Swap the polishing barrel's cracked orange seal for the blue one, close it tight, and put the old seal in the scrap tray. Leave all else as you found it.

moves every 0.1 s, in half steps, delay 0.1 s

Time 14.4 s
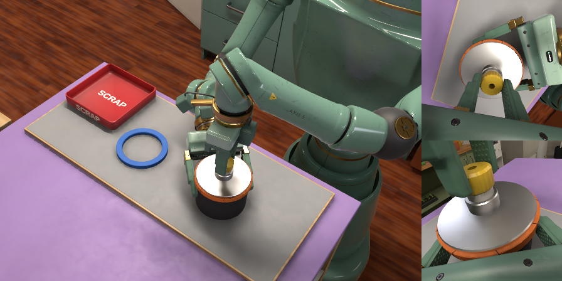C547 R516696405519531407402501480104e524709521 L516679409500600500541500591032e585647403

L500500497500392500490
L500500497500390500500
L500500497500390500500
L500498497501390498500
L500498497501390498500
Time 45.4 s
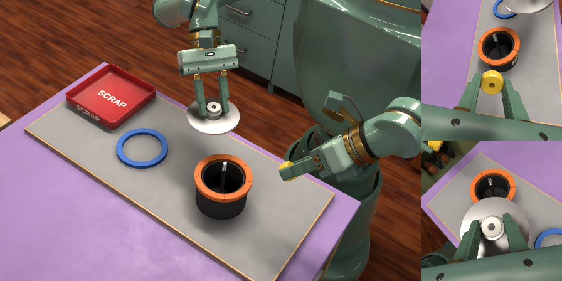C547 R511668435519575437404500471035e483668525 L543667396434573516559538571032e651617377

R490550550501498498500
R494566531
R499574514e522536540
R501576506e525538527
R502574501
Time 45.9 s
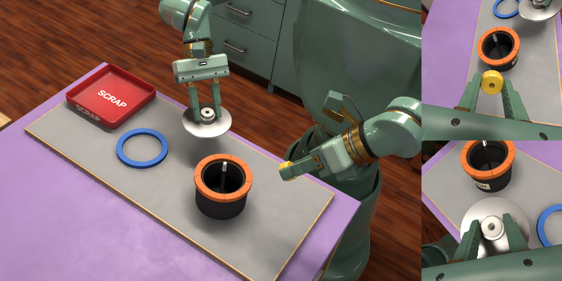C547 R509685444520575437405501470035e487675543 L543667396434573516559538571032e651617377

R503568502
R503554502
R502538501
R500524503
R500516503
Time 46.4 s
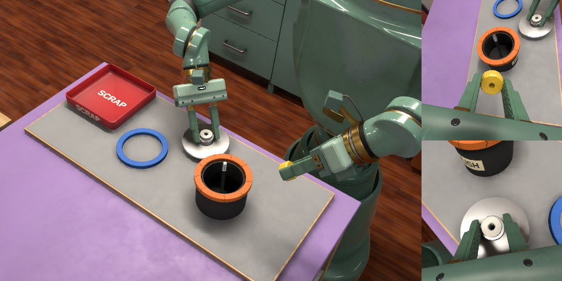C547 R509701444520575437405501470035e492682548 L543667396434573516559538571032e651617377

R502508501
hold
R500498500
hold
R502498501500500500514
R502498501500500500512
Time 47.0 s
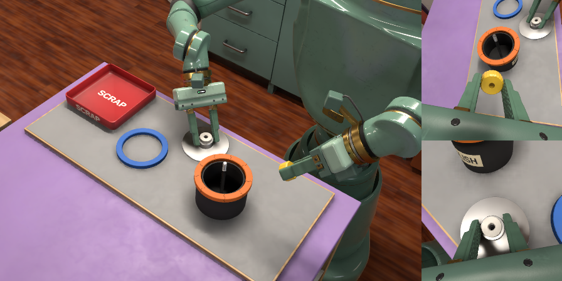C547 R508702444520575437405501470035e493682548 L543667396434573516559538571032e651617377

hold
hold
R500496500
R500478500
R500454500
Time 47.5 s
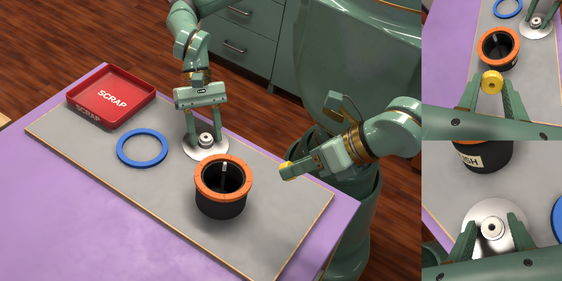C547 R509702444520575437405501470047e492682548 L543667396434573516559538571032e651617377

R500426500
R498408499
R497402490
R498406476500500500485
R494428448
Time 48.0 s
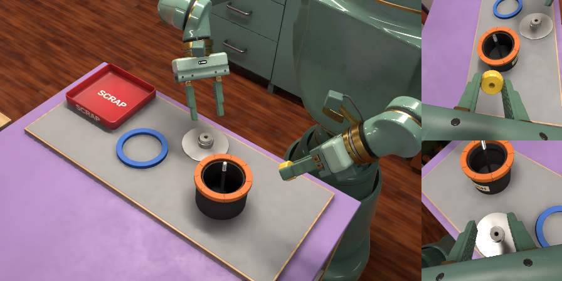C547 R508679443520575437405500470047e486674541 L543667396434573516559538571032e651617377

R492452421497500500500e493484407
R492478406497502500500e504494405
R490498402e511498410
R490506402497502500500
R492508406
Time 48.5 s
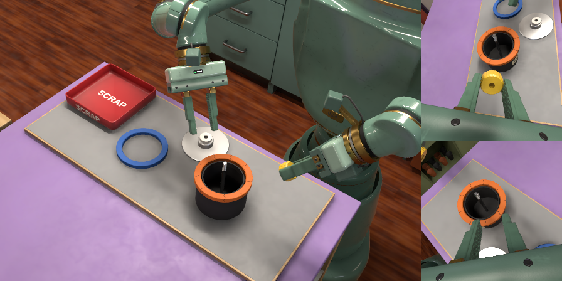C547 R506671420520575437404501471032e484669517 L543667396434573516559538571032e651617377

R493508424
R494506448
R497502475497502500500
R498502493
R500500500
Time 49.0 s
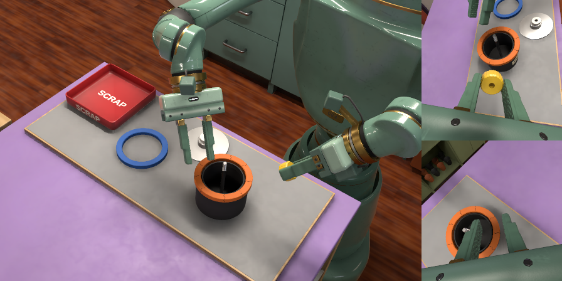C547 R505672405520574436404501471032e488667503 L543667396434573516559538571032e651617377

hold
R500502500499500502489
R502518497
R505536494500500500500
R504546491
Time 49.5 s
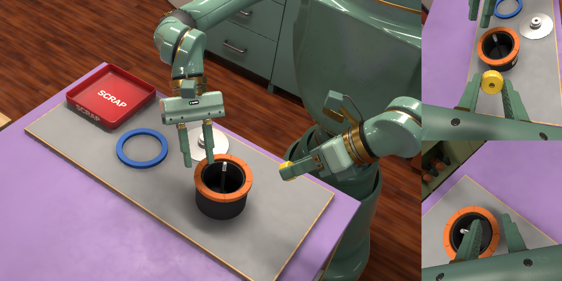C547 R505675404519574435404500471032e488668503 L543667396434573516559538571032e651617377

R503546492
R502536497
R502524501
hold
R500502500
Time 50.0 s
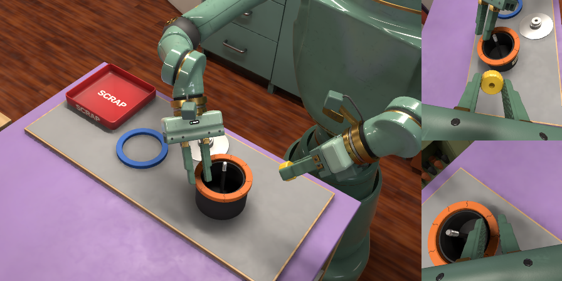C547 R505685402519574435404500472021e491674504 L543667396434573516559538571032e651617377

hold
R502498501500500500479
hold
hold
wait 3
R500482500
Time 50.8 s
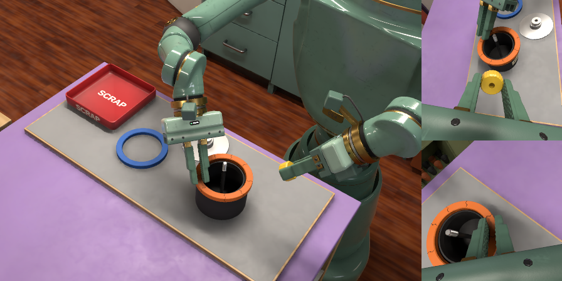C547 R505685402519574435404500472012e491674504 L543667396434573516559538571032e651617377

R500462500
R499436502e491468483
R495418506500502500500e487460485
R477432530500510500500
R455458559500516500500
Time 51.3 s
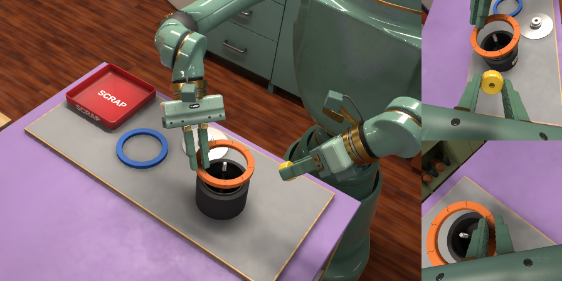C547 R505672403519574435404500472012e489667501 L543667396434573516559538571032e651617377

R443482575500520500500
R436498580501522498500
R435506581501522498500e487510583
R435510581500522500500e492512582
R435512581500524500500
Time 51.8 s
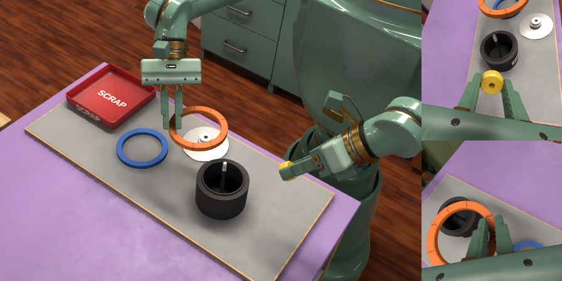C547 R489667422506574433400500491012e482666520 L543667396434573516559538571032e651617377

R437516583501524498500
R437520583502522501500
R436522580502522501500
R438524578500522500500e516502581
R439528579500522500500e520500579
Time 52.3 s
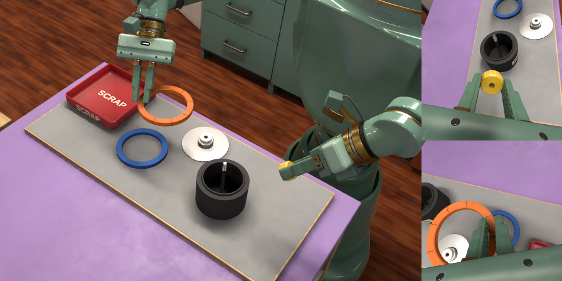C547 R471672444491574433401500513012e483666544 L543667396434573516559538571032e651617377

R438530581502524501500e522494577
R438528581502524501500
R439528579500522500500
R439528579500522500500e527490561
R440528578502522501500e528496549
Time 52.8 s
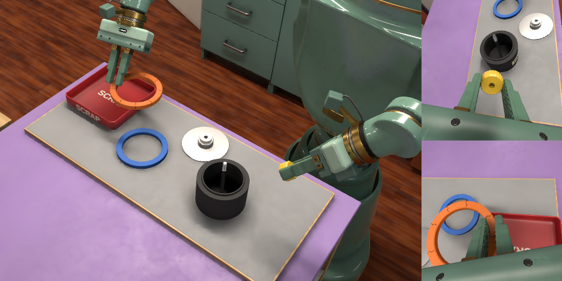C547 R454680466477574436406500534012e489664566 L543667396434573516559538571032e651617377

R443528575503522500500e527502541
R455522562503518500500
R469516544500512500500
R483508522500506500500
hold
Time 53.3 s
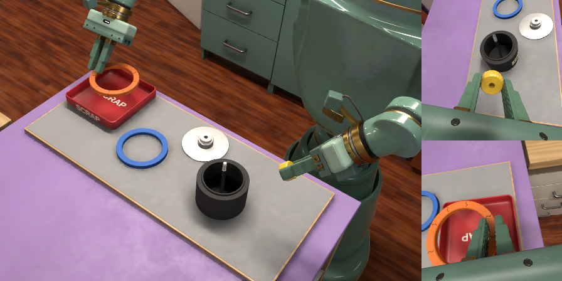C547 R440686484467574441413500550012e496665575 L543667396434573516559538571032e651617377

hold
hold
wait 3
R503500500
hold
hold
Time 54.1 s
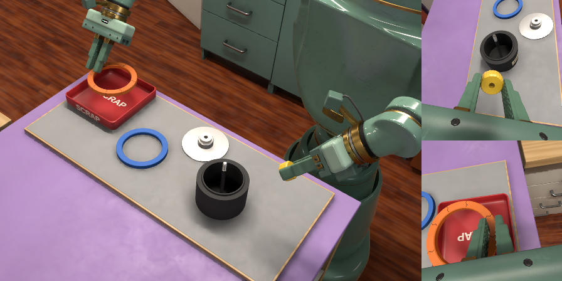C547 R439687485466574442414500550012e496665576 L543667396434573516559538571032e651617377

R500498500
R500502500
R501520496
R502540491
R500552493
R501556498
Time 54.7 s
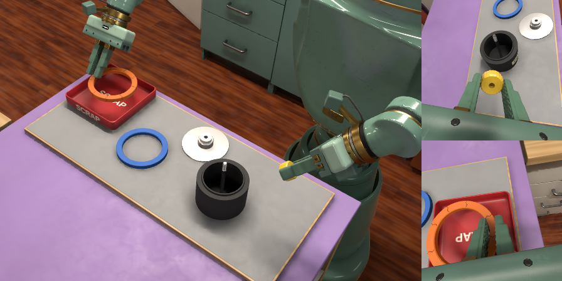C547 R439692484466574442414500550012e496668575 L543667396434573516559538571032e651617377

R502542501
R502524501
R502512501
hold
hold
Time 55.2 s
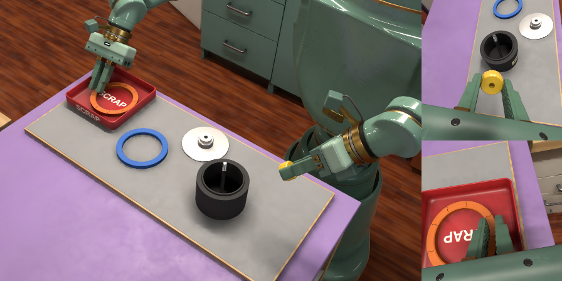C547 R439701483466574442414500550012e499673574 L543667396434573516559538571032e651617377

R500500500502500501514
R500500500502500501506
hold
R502498501
R502494501
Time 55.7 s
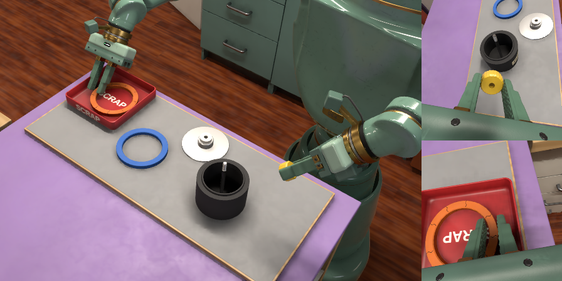C547 R439702483466574442414500551018e499673574 L543667396434573516559538571032e651617377

R500476500
R501454498500500500514
R508434483500496500500
R517426465498490499500
R529450439498484499500e470486464
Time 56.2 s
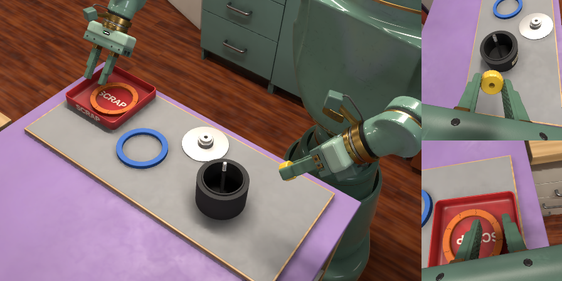C547 R440690481467574441413500549032e496668574 L543667396434573516559538571032e651617377

R542482416500478500500e473512444
R546498407499474502500
R547502405497474500500
R547504405498474499500
R545504408500474500500
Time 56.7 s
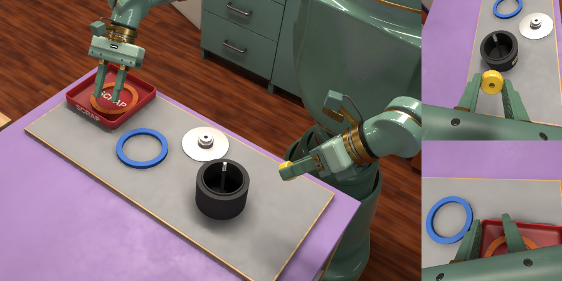C547 R452687457481574435404500529032e488669559 L543667396434573516559538571032e651617377

R536504427499480502500
R525502451497486500500
R515500477
hold
hold
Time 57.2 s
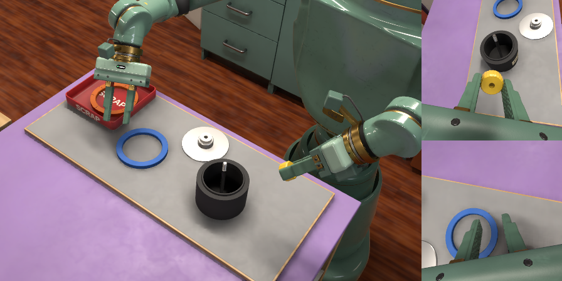C547 R459687443490574433401500515032e486672544 L543667396434573516559538571032e651617377

R500500500
R501504498500498500489
R502522497
R503542492
R504552488
R506554489e516532492
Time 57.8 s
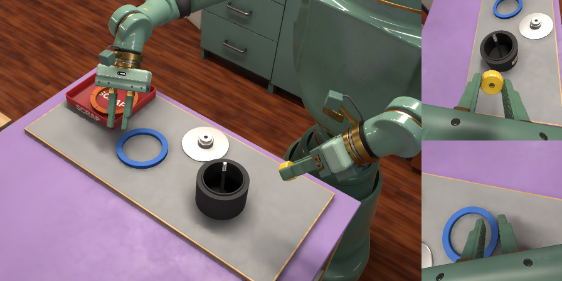C547 R459692442490574433401500514021e487675544 L543667396434573516559538571032e651617377

R504542495
R500526500
R500512500
hold
hold
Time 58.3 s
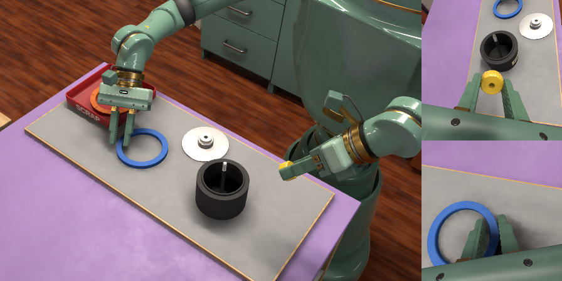C547 R460702440490573433401500515021e490680543 L543667396434573516559538571032e651617377

R502498501500500500479
hold
hold
hold
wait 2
R500476500
